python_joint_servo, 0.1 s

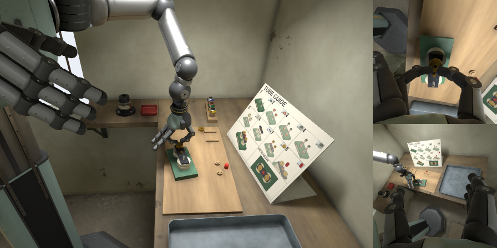R joints 95 58 -55 137 -64 11 -138, 439 -46 572, 35 71 -61, 82 -55 -17, 126, tips 0 -75 145, 23 74 147, 0 74 147, -23 74 147. L joints 78 82 -116 118 -57 -18 -13, 325 417 97, 0 0 -100, 70 71 0, 7, tips 0 13 129, 23 -101 131, 0 -11 131, -23 -101 130. Torso joints 924. Base. Camera 707 -227 695, -40 73 -56, 87 49 3
right.servo_j([1.663, 1.006, -0.952, 2.391, -1.122, 0.198, -2.413])
right.gripper.move(0.126)
right.move_thumb(0.000, -0.075, 0.145)
right.move_index(0.023, 0.074, 0.147)
right.move_middle(0.000, 0.074, 0.147)
right.move_ring(-0.023, 0.074, 0.147)
left.servo_j([1.368, 1.427, -2.016, 2.063, -0.993, -0.314, -0.230])
left.gripper.move(0.007)
left.move_thumb(0.000, 0.013, 0.129)
left.move_index(0.023, -0.101, 0.131)
left.move_middle(0.000, -0.011, 0.131)
left.move_ring(-0.023, -0.101, 0.130)
torso.move(0.924)
base.move(0.000, 0.000, 0.000)

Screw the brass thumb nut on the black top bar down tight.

left.servo_j([1.330, 1.426, -1.972, 2.061, -1.001, -0.315, 0.258])
left.gripper.move(0.006)
left.move_index(0.023, -0.103, 0.129)
left.move_ring(-0.023, -0.102, 0.130)
